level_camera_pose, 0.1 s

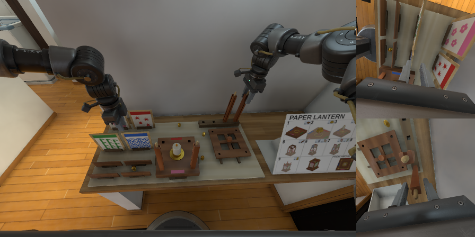R 347 437 533, 0 100 0, -4 0 100, 40. L -253 458 371, 0 100 0, -4 0 100, 24. Base. Head 0 48. Camera 657, 0 74 67, 100 1 0
R587609383500600500496500600040 L437615343500600500496500600024 B500500500 E500500

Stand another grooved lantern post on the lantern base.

R587609383500600500496500600000
